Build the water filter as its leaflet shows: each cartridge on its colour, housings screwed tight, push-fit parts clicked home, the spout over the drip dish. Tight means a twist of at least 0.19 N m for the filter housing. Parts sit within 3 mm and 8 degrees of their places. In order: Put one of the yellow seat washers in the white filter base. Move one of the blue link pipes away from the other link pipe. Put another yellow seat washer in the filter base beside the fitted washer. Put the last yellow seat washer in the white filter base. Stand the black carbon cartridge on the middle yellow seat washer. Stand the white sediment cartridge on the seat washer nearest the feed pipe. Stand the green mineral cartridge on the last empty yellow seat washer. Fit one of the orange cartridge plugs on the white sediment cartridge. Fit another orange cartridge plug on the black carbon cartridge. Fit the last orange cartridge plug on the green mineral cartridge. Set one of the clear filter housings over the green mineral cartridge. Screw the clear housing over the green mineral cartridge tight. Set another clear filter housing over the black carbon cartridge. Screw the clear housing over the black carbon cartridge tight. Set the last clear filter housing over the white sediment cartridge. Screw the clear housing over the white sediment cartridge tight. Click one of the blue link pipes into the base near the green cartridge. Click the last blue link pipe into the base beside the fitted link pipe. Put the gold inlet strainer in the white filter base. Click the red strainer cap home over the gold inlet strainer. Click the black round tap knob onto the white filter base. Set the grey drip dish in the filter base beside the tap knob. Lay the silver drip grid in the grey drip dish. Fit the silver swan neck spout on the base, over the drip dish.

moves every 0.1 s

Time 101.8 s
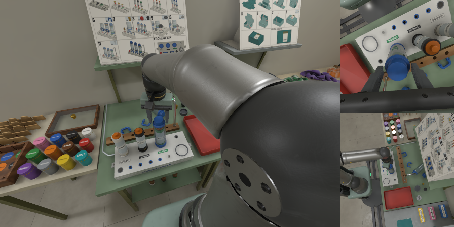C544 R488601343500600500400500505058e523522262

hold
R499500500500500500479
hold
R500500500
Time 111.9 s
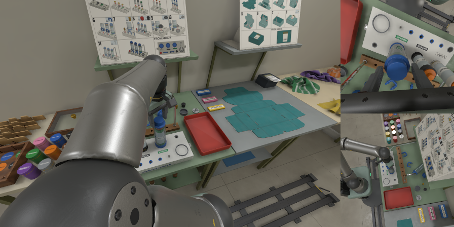C544 R488602343500600500434500425058e486533253

R501500500500451500500
R500500500500450500500
R500500500500450500500
R500500500500451500500e528491506
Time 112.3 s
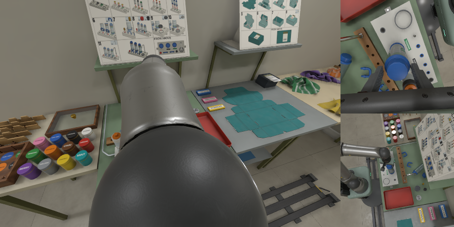C544 R488602343500600500504500400058e503526256

R500500500500450500500
R500500500500450500500
R500500500500450500500
R500500500500450500500
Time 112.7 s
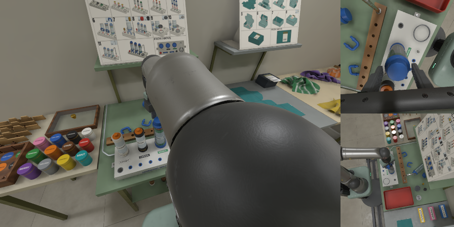C544 R488602343500600500573500431058e513523259

R500500500500450500500e509499504
R500500500500450500500
R500500500500450500500
R500500500500450500500
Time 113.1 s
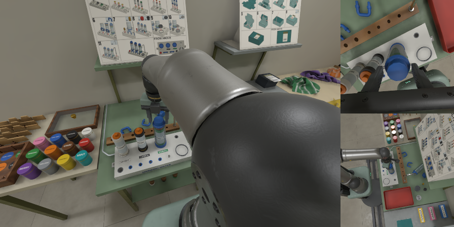C544 R488602343500600500600500501058e517523260

R500500500500450500500
R500500499500450500500
R500500500500450500500
R500500500500451500500
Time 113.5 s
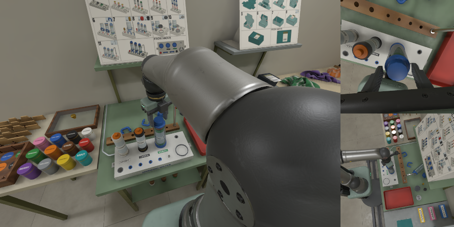C544 R488602343500600500571500571058e520522261

R500500500500450500500
R500500500500450499500e500500501
R500500500500450500500
R500500500500450500500
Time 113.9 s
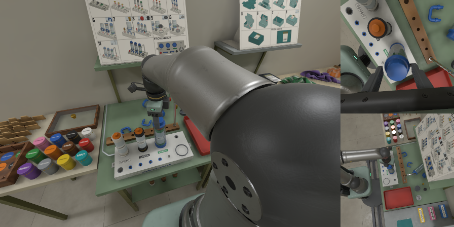C544 R488602343500600500502500600058e521522262

R500500500500450500500
R500500500500453500500
R500500500500471500500
R500500500500490500500
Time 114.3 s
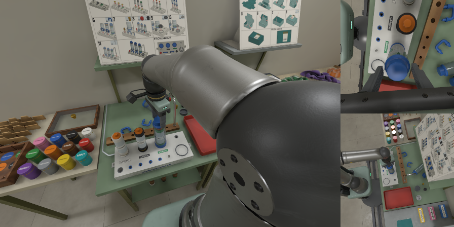C544 R488602343500600500442500582058e522522262

hold
R500500500500501500479
hold
hold
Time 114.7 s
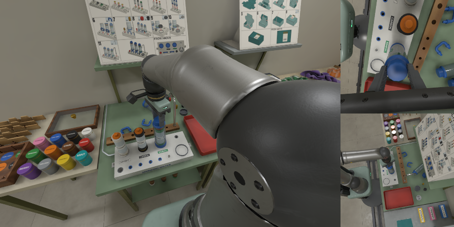C544 R488602343500600500441500581041e522522262

hold
R500500500500504500500
R500500500500522500500
R500500500500541500500
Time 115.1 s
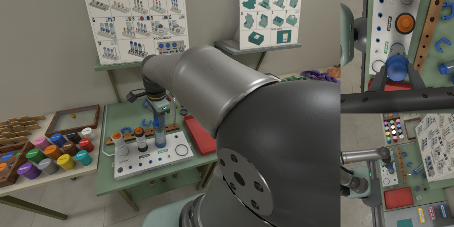C544 R488602343500600500454500589041e522522262

R500500500500550500500
R500500500500552500500e495500497
R500500500500553500500
R500500500500552500500
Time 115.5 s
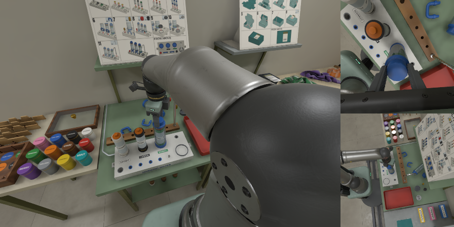C544 R488602343500600500531500595041e520522262

R500500500500552499500
R500500500500552499500
R500500500500552500500e493501497
R500500500500552500500
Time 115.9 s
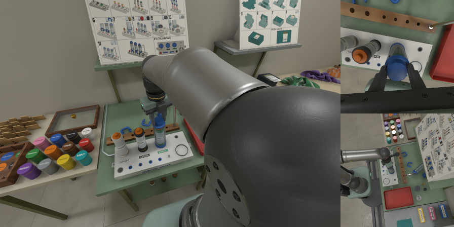C544 R487602343500600500589500545041e518522261

R500500500500552499500
R500500500500552499500
R500500500500552499500
R500500500500552499500e489502496
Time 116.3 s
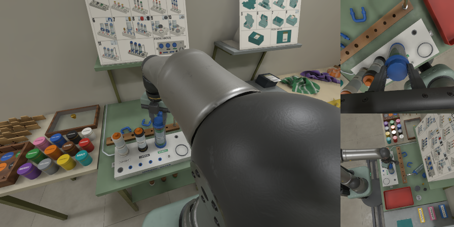C544 R488602343500600500595500467041e516523260

R500500500500552499500
R500500500500552499500
R500500500500552500500e482504495
R500500500500552500500
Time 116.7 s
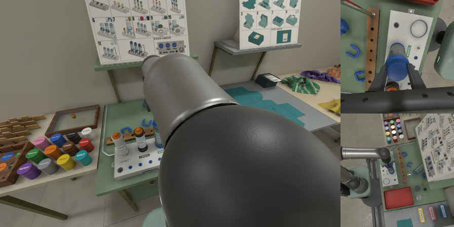C544 R488602343500600500542500409041e509524257

R500500500500552499500
R500500500500552499500e468509494
R500500500500552500500
R500500500500552500500
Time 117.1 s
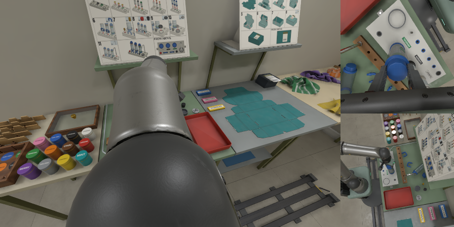C544 R488602343500600500464500407041e496528254

R500500500499552500500
R500500500499548499500e459521499
R500500500500530499500
hold
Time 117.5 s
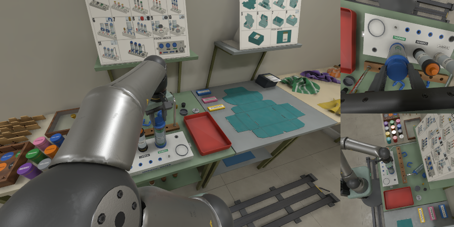C544 R488602343500600500414500448041e481535253

hold
R500500500500500500517
hold
hold
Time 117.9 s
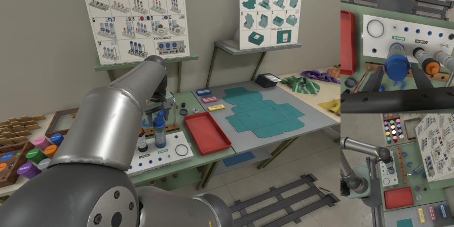C544 R488602343500600500414499449058e481536253

hold
R500500500500496499500
R500500500500477500500
R500500500500458500500
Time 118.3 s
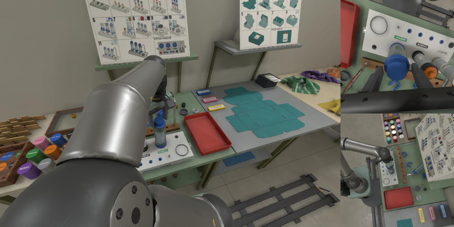C544 R488602343500600500429500430058e484534253

R501500500500449500500
R499500500500448500500
R500500500500448500500
R500500500500448500500e532490507
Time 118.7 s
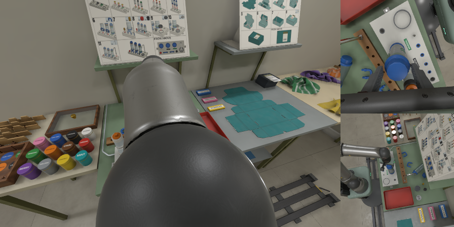C544 R487602343500600500501500400058e502526256

R500500500500448500500
R500500500500448500500
R500500500499448500500
R500500500499448500500
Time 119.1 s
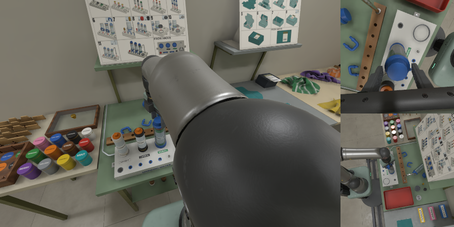C544 R488602343500600500572500431058e513523259

R500500500500448500500e508498503
R500500500500448500500
R500500500500448500500
R500500500500448500500
